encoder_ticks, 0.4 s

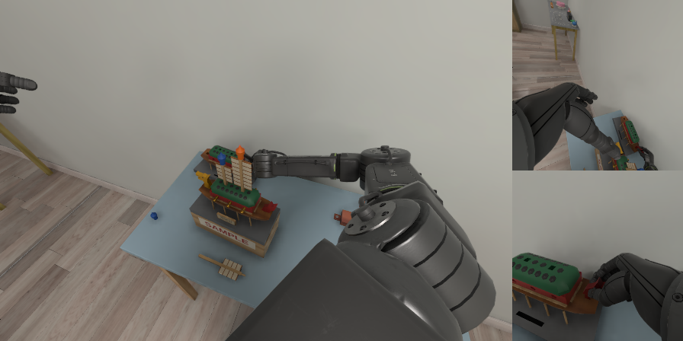R joints 27 64 -52 99 10 -59 135, 549 -415 96, 55 19 -82, 34 -94 1, 6, tips 13 31 104, 19 50 105, 4 50 105, -8 36 48, -18 35 44. L joints 115 38 -82 106 -93 67 -57, 520 4 541, 10 -81 -58, -88 -35 33, 81, tips 13 10 103, 18 -89 104, 3 -90 105, -11 -90 102, -24 -88 86. Torso joints 802. Base. Head -42 47. Camera 112 -54 671, 51 -45 -73, -67 -75 0
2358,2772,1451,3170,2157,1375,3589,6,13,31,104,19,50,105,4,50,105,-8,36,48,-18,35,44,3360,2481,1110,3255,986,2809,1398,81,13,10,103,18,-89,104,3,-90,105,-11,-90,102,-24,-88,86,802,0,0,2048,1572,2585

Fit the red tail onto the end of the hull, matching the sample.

2356,2759,1449,3150,2152,1384,3586,0,19,70,77,16,26,92,4,29,92,-8,36,47,-18,35,43,3359,2479,1109,3251,986,2808,1397,81,13,10,103,18,-89,104,3,-90,105,-11,-90,102,-24,-88,86,802,0,0,2048,1572,2585
